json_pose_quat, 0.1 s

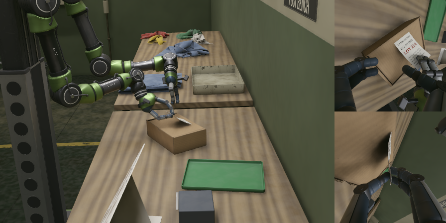R 530 -18 138, 88 -21 -42, 47 41 78, 0, tips 0 -7 145, 12 6 146, -12 6 146. L 542 107 144, 12 -50 -86, -7 -87 50, 46, tips 0 32 130, 12 -31 130, -12 -31 131. Base. Camera 662 -1807 819, -8 93 -35, 100 6 -5
{"right": {"position": [0.530, -0.018, 0.138], "rotation": [0.496, 0.502, 0.677, 0.209], "gripper": 0.000, "thumb": [0.000, -0.007, 0.145], "index": [0.012, 0.006, 0.146], "middle": [-0.012, 0.006, 0.146]}, "left": {"position": [0.542, 0.107, 0.144], "rotation": [0.259, 0.963, -0.016, 0.068], "gripper": 0.046, "thumb": [0.000, 0.032, 0.130], "index": [0.012, -0.031, 0.130], "middle": [-0.012, -0.031, 0.131]}, "base": [0.000, 0.000, 0.000]}

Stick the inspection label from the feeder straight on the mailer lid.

{"right": {"position": [0.524, -0.022, 0.125], "rotation": [0.490, 0.503, 0.682, 0.203], "thumb": [0.000, -0.001, 0.142], "index": [0.012, -0.003, 0.142], "middle": [-0.012, -0.002, 0.142]}, "left": {"position": [0.549, 0.076, 0.138], "rotation": [0.261, 0.962, -0.019, 0.081], "middle": [-0.012, -0.030, 0.131]}}
